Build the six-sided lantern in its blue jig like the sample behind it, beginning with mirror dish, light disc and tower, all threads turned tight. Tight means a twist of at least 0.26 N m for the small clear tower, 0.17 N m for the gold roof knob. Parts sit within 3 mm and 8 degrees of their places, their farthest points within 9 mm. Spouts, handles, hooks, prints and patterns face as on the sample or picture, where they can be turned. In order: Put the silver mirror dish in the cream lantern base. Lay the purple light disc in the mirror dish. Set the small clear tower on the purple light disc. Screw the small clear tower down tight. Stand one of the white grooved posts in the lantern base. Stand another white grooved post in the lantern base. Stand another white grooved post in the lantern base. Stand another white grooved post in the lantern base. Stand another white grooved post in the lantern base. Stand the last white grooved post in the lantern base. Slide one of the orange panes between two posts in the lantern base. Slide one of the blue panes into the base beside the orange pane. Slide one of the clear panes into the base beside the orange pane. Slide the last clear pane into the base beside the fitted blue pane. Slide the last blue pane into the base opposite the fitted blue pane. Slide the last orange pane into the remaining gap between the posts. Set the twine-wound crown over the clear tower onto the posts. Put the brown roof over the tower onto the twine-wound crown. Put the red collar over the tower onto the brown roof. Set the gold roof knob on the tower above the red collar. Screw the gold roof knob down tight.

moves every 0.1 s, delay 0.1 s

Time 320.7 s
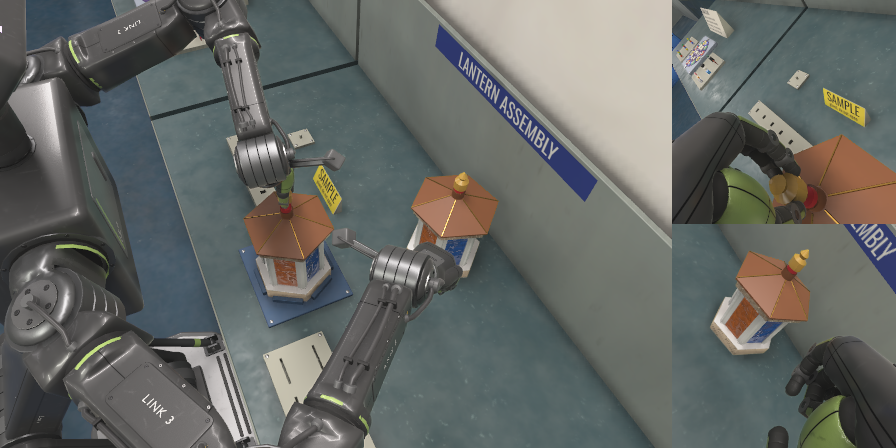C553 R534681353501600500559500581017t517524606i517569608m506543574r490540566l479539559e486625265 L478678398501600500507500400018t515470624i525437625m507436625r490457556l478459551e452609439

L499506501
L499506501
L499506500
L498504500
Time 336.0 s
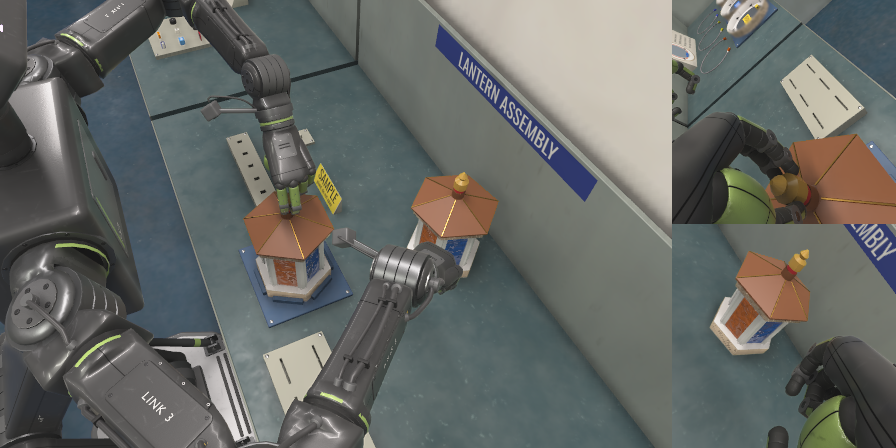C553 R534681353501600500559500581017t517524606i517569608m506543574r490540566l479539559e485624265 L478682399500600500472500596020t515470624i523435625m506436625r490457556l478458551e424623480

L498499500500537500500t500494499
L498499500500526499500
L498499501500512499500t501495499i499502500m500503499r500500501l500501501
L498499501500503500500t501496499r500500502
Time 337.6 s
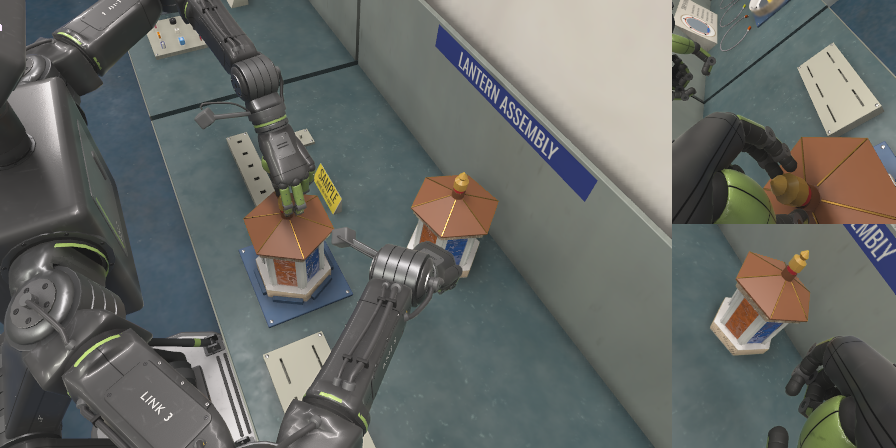C553 R534681353501600500558500581017t517524606i517569608m506543574r490540566l479539559e485624265 L477682398500600500445500584033t514477624i523429625m506429625r490460563l478460557e423621481

L499499500500464500500r500500502l500500502e503510501
L499499500500463500500
L500499500500460500500l501500501
L500499500500455499500l501501501
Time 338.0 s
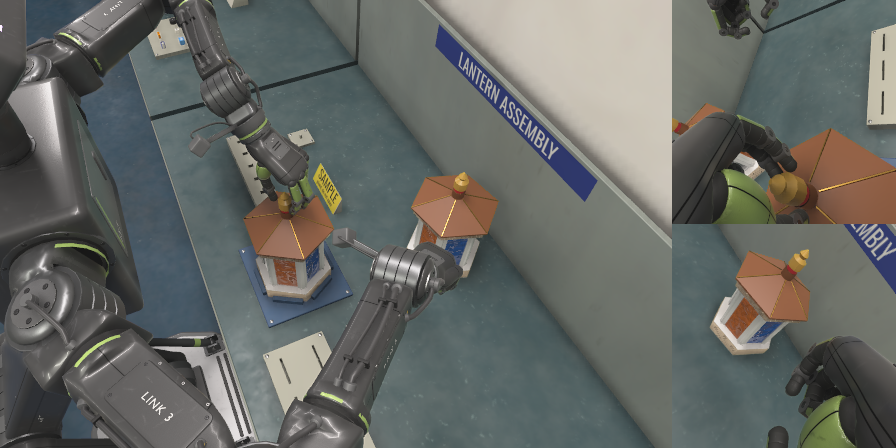C553 R534681353501600500559500581017t517524606i517569608m506543574r490540566l479539559e485624265 L477682399499600500410499543033t514477624i523429625m506429625r490460566l478460559e424621480

L499499500500452499500
L499499499500450500500
L499499499500450500500e537497460
L499499500500451500500e532488457
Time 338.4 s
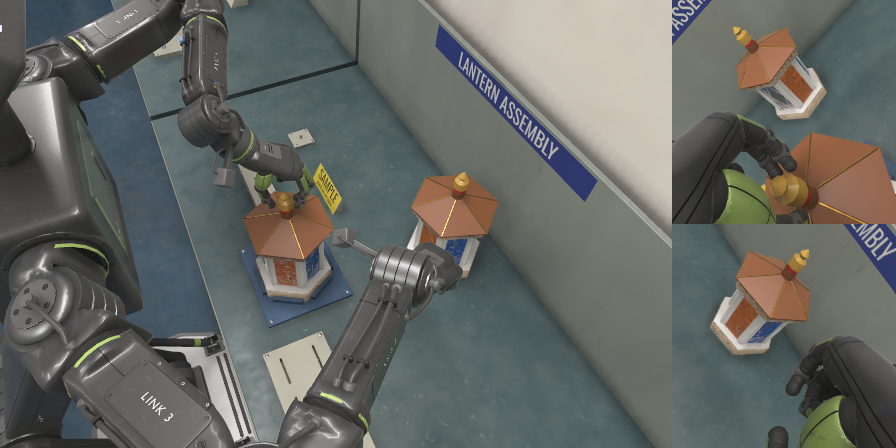C553 R534681353501600500559500581017t517524606i517569608m506543574r490540566l479539559e485624265 L477682398500600499404499473033t514477624i523429625m506429625r490460566l479461559e437621469

L499499500501451501500e527480455
L498499501501451501500e521476454
L498499500501451501500e514470456
L499499500500451500500e509473460
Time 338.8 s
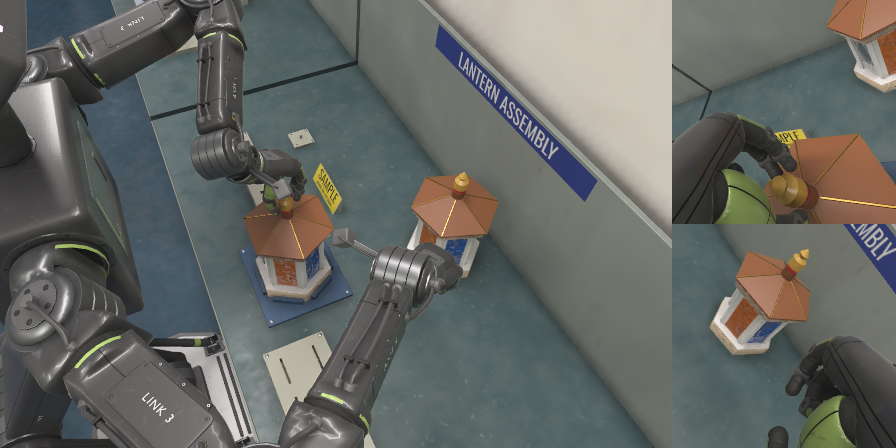C553 R534681353501600500559500581017t517524606i517569608m506543574r490540566l479539559e485624265 L477682398499600500447499415033t514477624i523429625m506429625r490460566l479461559e449614450

L499498500500457499500
L499499501500466500500e509519493
L498500502500478500500e508526501
hold
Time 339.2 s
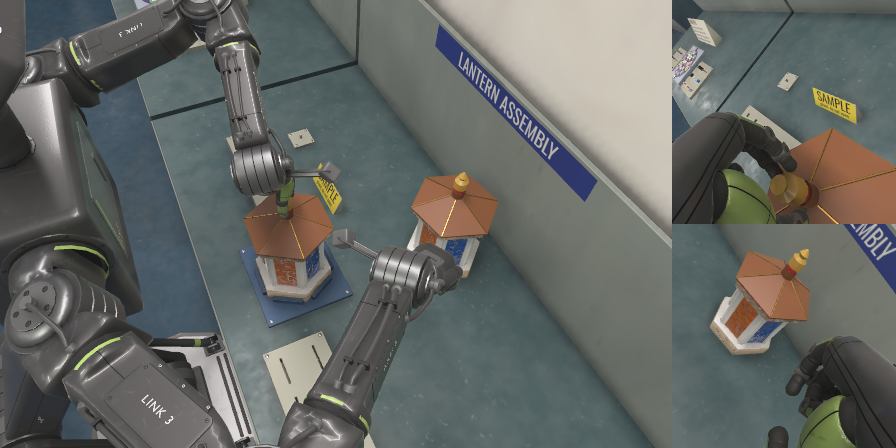C553 R534681353501600500559500581017t517524606i517569608m506543574r490540566l479539559e486624265 L477682398500600500504500400033t514477624i523429625m506429625r490460566l479461559e452611439

L499499500500499500500
hold
Lt501497500i500502500m500502500
Lt501495500i500505500m500504500
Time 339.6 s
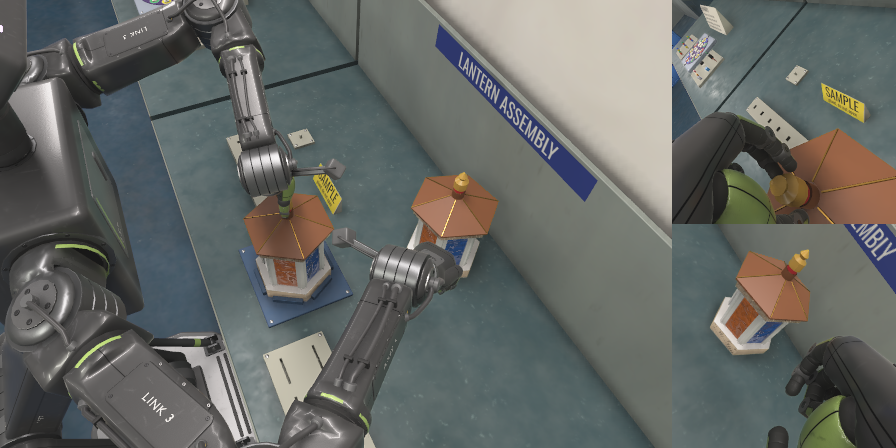C553 R534681353501600500558500581017t517524606i517569608m506543574r490540566l479539559e485624265 L477682398500600500508500400033t515477624i523429625m506429625r490460566l479461559e453614440

L498499501t500495500i500505500m500504500
L498499501t500496500i500504500m500504500
L498499500500501500500t500496499i500502499m500501499
L498499500500510500500t501489496i499505498m500504498r500500498l500500498e498493500
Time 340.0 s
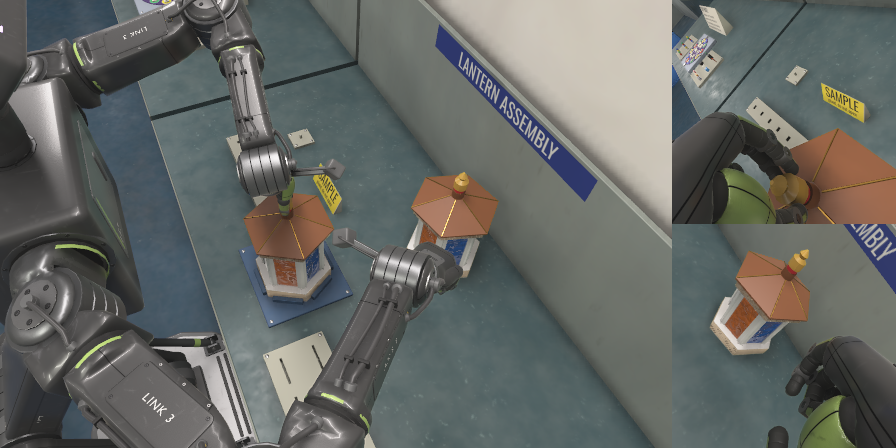C553 R534681353501600500559500581017t517524606i517569608m506543574r490540566l479539559e485624265 L477682398500600500507500400023t515472625i524434626m506434625r490460566l479461559e453614440

L498499500500521500500t501490497r500500497l501500497
L498499501499533500500t501490497i499506498
L498498501499543500500t501486496i499509498m500506498r500500497l501499497e489489519
L499498501500548499500t501484495i499510498r500500497
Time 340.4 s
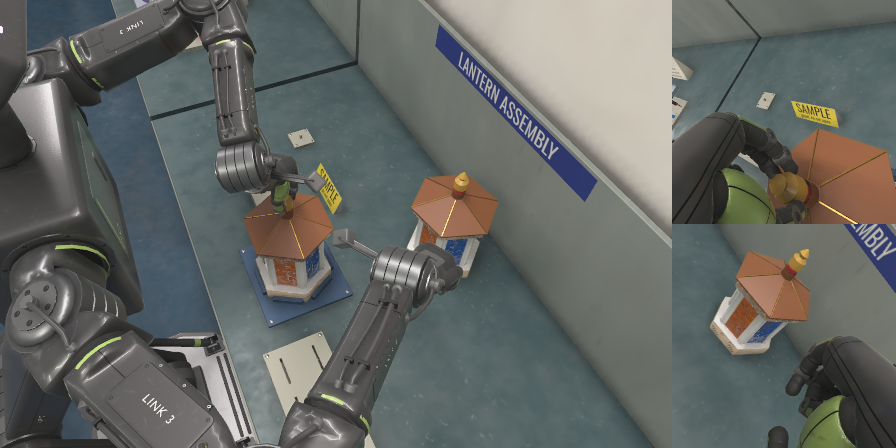C553 R534681353501600500559500581017t517524606i517569608m506543574r490540566l479539559e485624265 L477683398499600499469499405020t516470623i523434625m506435624r490460563l479461557e451611442

L499499501500548499500t501481494i499511497m500508497r500500497l500500498
L499498501500548500500t502480493r500500497l500500498e478494534
L499498501500548500500t502479493i498512496m500509497l500500498
L499499501500548500500t502481494i498511497r500499498l500499498
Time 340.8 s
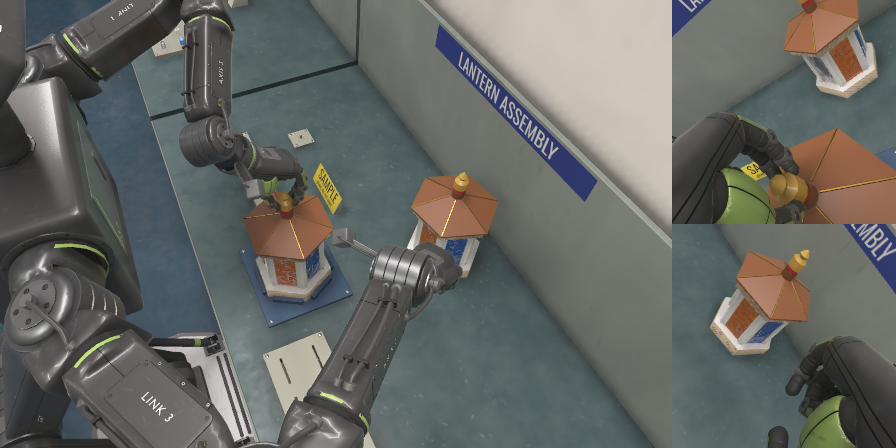C553 R534681353501600500558500581017t517524606i517569608m506543574r490540566l479539559e486624265 L477683398499600500413499451019t515470624i524435625m506435624r491460559l479460554e444607455

L499498500500548500500t502482495i498510498m500507498r499499498e467503540
L498498500500548500500t502484495i499509498m500506498l500499499
L498499500500547500500t502486496i499507498m500505498r500499499l500499499
L498499500499543500500t501490497i499506498m500504499e476502519
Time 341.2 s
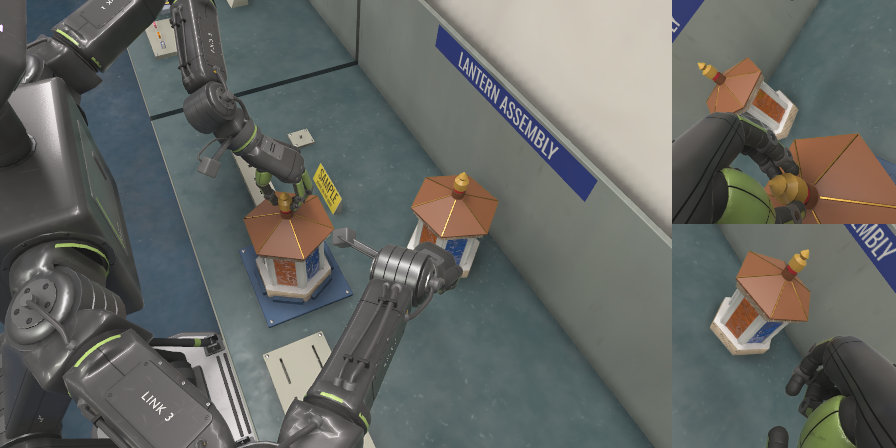C553 R534681353501600500559500581017t517524606i517569608m506543574r490540566l479539559e485624265 L477682398499600500402499521019t515470624i524435625m506435624r490459557l479459552e431609471

L498499500499536500500t501492498i499505499m500503499r500499499
L498499500500532500500t501493498i499505499m500503499r499499499
L499499500500531500500t501494499r499499499
L499499500499530499500r500499499e499520508
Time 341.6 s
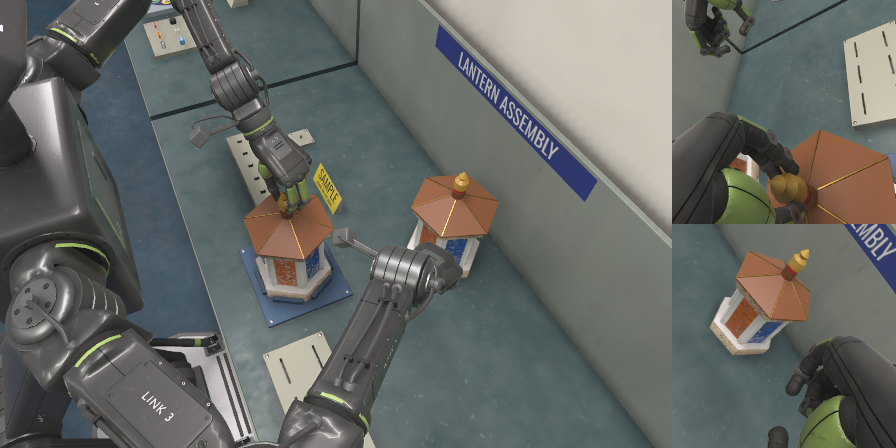C553 R534681353501600500559500581017t517524606i517569608m506543574r490540566l479539559e485624265 L477682398499600500427499568021t515470624i524435626m506435625r490458556l478458551e423609477

L499499500499529499500i500504499e502538511
L498499500500531500500t502493498m500501500r500499500e507548507
L498500501501538500500i500503499e513548499
L498500501500543500500t502495499r500500501l500500501
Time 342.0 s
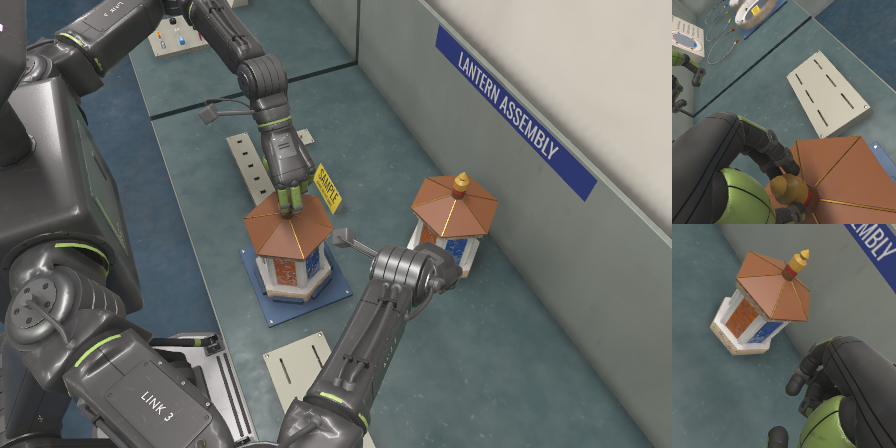C553 R534681353501600499559500581017t517524606i517569608m506543574r490540566l479539559e485624265 L478682398500600500466500594021t515471624i524435626m506435625r490457556l478458551e424622481

L498499500500539500500t501495499i499504499
L498499499500531500500t501492498i499505498m500503498
L498499500500518500500i499505499m500503499
Lt501490498i499505499m500503499r500500499l500500499
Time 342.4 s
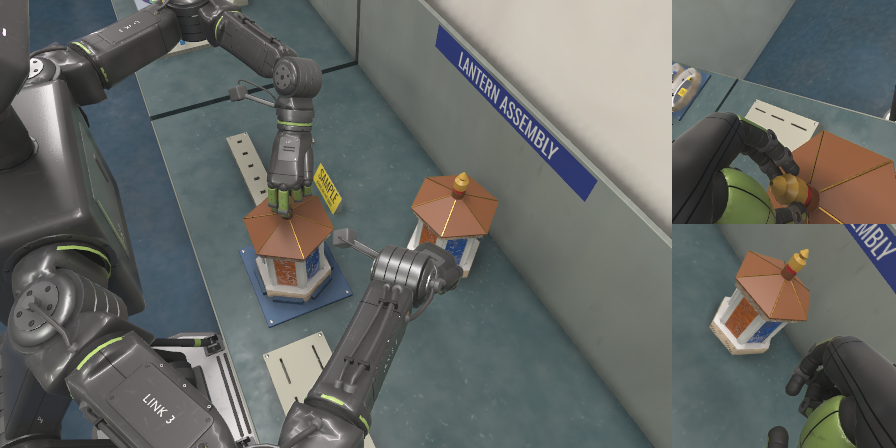C553 R534681353501600500559500581017t517524606i517569608m506543574r490540566l479539559e485625265 L478682398499600499517501599021t515471624i524436625m506436624r490457557l478458552e432633476

L498499500500501499500t502488497i499506499m500504499
hold
Lt502490498i499505499
Lt501493498i499503499m500502499
Lt500498500i500501500m500501500
L498499501500498500500t500501500i500499500m500499500
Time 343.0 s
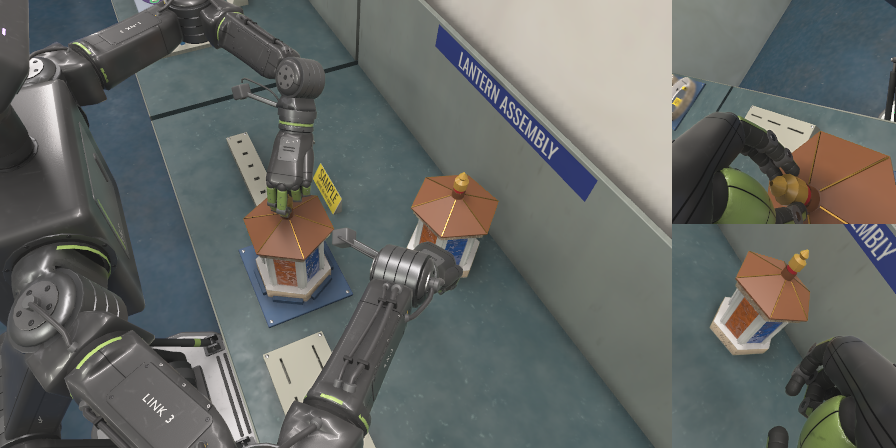C553 R534681353501600500558500581017t517524606i517569608m506543574r490540566l479539559e485625265 L478682398500600499519501598020t515471624i524436626m506436624r490458556l478458551e433634475

L498499501500487500500t500503500i500497500m500497500
L499499501500475500500t500504500i500495500m500495500e486490511
L498499501500465500500
L499499500500458499500i500497500m500498500r500502502l500501501e481474511
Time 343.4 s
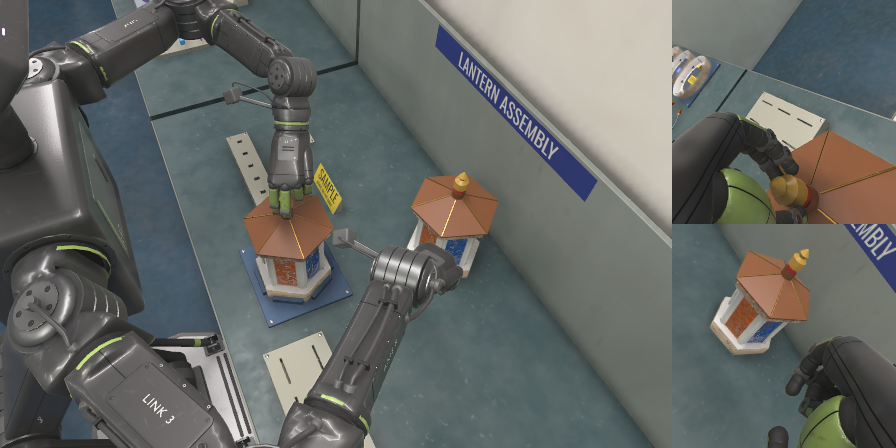C553 R534681353501600500559500581017t517524606i517569608m506543574r490540566l479539559e485624265 L478682398500600500500500600027t515474625i524432626m506433625r490458556l478458551e429632478

L499499500500459500500r500502506l501502505
L498498500500463500500t500501500m500499501l501501504
L498499499500465500500e496487501
L499499500500465500500r500500502l501501503e501498500
